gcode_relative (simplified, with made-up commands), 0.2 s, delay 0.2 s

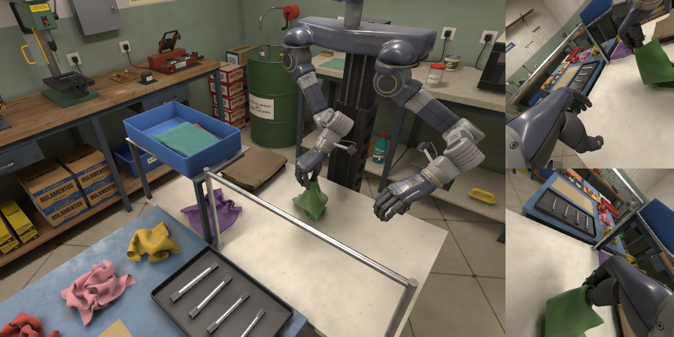R 444 144 171, 4 -1 -100, 95 -32 4, 0, tips 16 39 125, 22 51 126, 3 47 125, -13 47 121, -28 49 109. L 429 423 217, 14 -10 -98, -80 58 -17, 62, tips 15 -8 124, 21 -85 125, 4 -85 125, -12 -86 121, -28 -88 109. Base. Camera 1137 610 845, -55 -59 -58, -71 70 -5

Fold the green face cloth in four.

T1 G91 G1 X17.3 Y11.0 Z-22.7 A0.3 B0.2 C1.7 S0.0
T2 G91 G1 X-0.8 Y-0.9 Z-7.9 A0.2 B0.0 C-0.3 S62.1
